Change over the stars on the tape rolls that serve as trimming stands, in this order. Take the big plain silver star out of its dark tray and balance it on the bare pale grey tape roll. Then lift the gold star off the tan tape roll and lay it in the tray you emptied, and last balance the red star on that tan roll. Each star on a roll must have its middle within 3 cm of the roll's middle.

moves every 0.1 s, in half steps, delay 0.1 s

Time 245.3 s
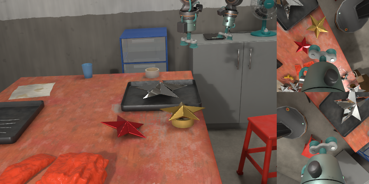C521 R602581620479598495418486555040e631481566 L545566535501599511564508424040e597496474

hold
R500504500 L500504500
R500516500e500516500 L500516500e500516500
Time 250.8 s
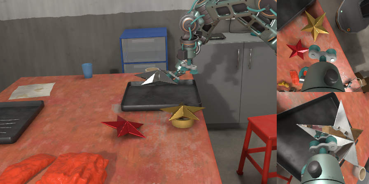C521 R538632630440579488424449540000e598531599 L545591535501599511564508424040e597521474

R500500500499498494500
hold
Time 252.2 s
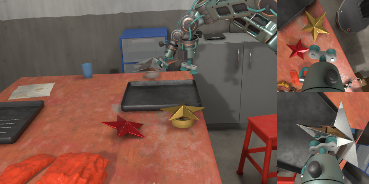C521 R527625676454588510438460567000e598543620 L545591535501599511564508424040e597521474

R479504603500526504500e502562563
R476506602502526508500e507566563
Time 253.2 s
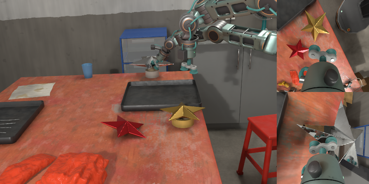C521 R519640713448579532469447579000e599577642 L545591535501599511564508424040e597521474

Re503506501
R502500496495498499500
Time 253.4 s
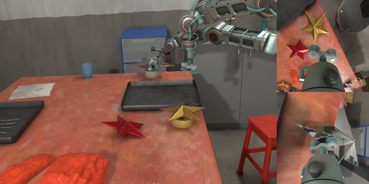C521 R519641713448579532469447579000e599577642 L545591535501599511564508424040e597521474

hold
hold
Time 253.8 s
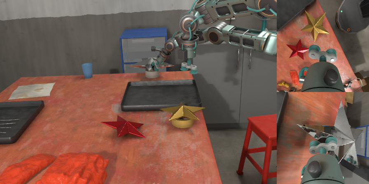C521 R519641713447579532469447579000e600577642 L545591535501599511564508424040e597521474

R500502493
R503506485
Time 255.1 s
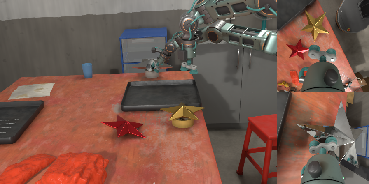C521 R519642710447579532469447579000e598575640 L545591535501599511564508424040e597520474

R502500499498500501530
hold
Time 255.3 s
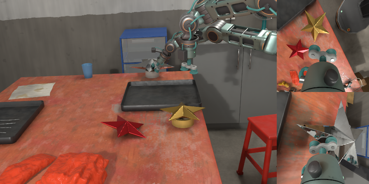C521 R519642710447578532469447579000e598574640 L545591535501599511564508424040e597520474

hold
hold
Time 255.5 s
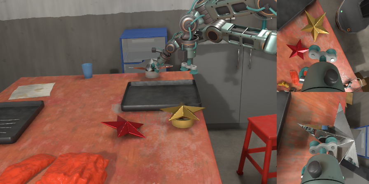C521 R519642710447579532469447579040e598574640 L545591535501599511564508424040e597520474

R502500499499500498500
hold
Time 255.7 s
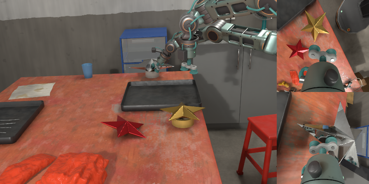C521 R519642710447579532469447579040e598574640 L545591535501599511564508424040e597520474

hold
hold
R502492496
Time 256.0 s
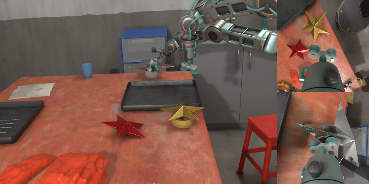C521 R519642710447579532469447579040e598574640 L545591535501599511564508424040e597520474

R509480492
R518464480499500498500
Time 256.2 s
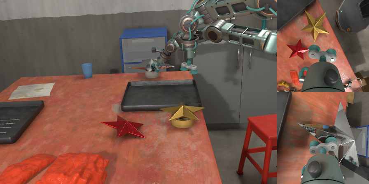C521 R520641710447579532469448579040e598571639 L545591535501599511564508424040e597520474

R529446462496498498500
R535446438493498495500
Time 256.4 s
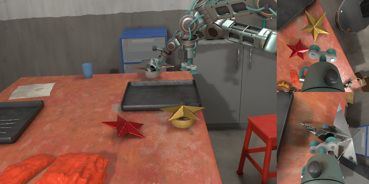C521 R523635706448580530468449580040e598562636 L545591535501599511564508424040e597520474

R533462414489498493500
R527478396487496489500e496420433
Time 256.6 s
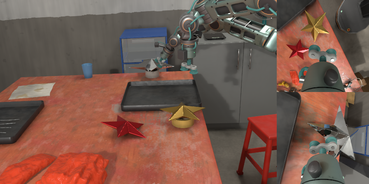C521 R526631700449581528467451581040e598551630 L545591535501599511564508424040e597520474

R524486391486496488500e496432433
R525488388485496490500e501438434
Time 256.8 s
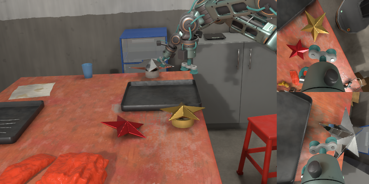C521 R529629688451584524465456583040e598544622 L545591535501599511564508424040e597520474

R526488387485496490500e505444437
R526490387486496492500e507448438
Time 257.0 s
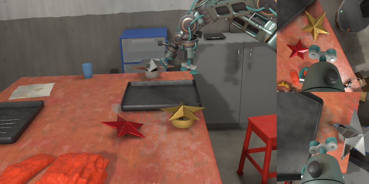C521 R532627677453586519462462584040e598537615 L545591535501599511564508424040e597521474

R525492388487496494500e508452439
R525496385487496494500e511456440
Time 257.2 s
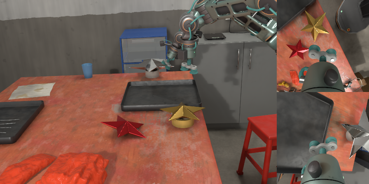C521 R535626665455588514461466586040e599532609 L545591535501599511564508424040e597520474

R525498385488494495500e513462439
R525500385489494497500e514464441
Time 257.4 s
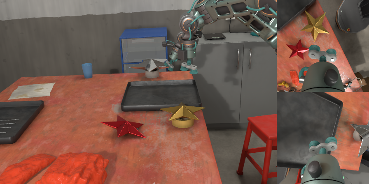C521 R538626653457590510459471586040e601527602 L545591535501599511564508424040e597521474

R525500388488496500500e516468440
R525500388489496502500
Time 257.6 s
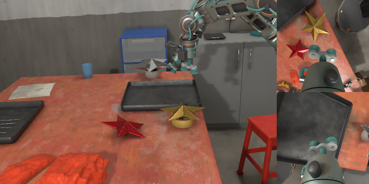C521 R540625641457590506457474587040e602524595 L545591535501599511564508424040e597520474

R525502388490496503500
R525502388489496504500
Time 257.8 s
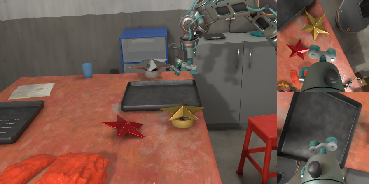C521 R544625626455589501457477587040e604521589 L545591535501599511564508424040e597521474

R526500390489496504500
R526500390488496507500e520482447
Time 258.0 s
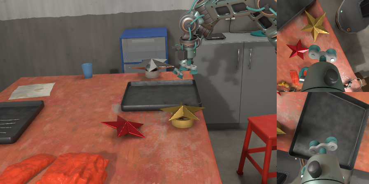C521 R546626617454589498456479587040e607518583 L545591535501599511564508424040e597521474

R527502389487496510500e517484446
R526502390487496510500e517488450
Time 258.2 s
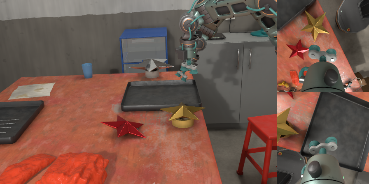C521 R549626605451587494456481588040e609516577 L545591535501599511564508424040e597520474

R524502391488494512500e520490451
R517512395488494512500e512496470
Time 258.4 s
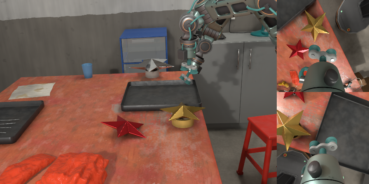C521 R552626593448585489455483588040e611515571 L545591535501599511564508424040e597520474

R504524405490496511500e496504493
R489534430491498508500e480512514
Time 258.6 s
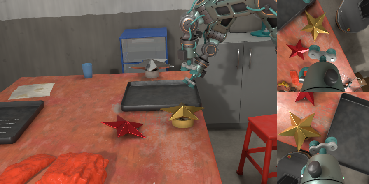C521 R553628580443581485454485588040e611516570 L545591535501599511564508424040e597520474

R478538459e469522518
R481528483
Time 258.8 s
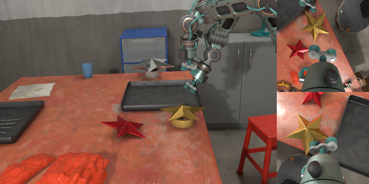C521 R552631576442580483454486588040e608518572 L545591535501599511564508424040e597520474

R493512495
hold
